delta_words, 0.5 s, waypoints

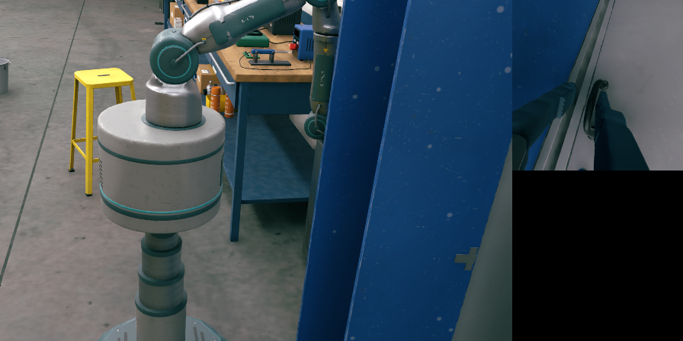R 413 680 1409, 79 58 -21, 25 0 97, 36. Camera 1583, 3 43 90, 100 -8 0

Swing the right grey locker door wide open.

R right 4 near 4 tipaway 0 close 36
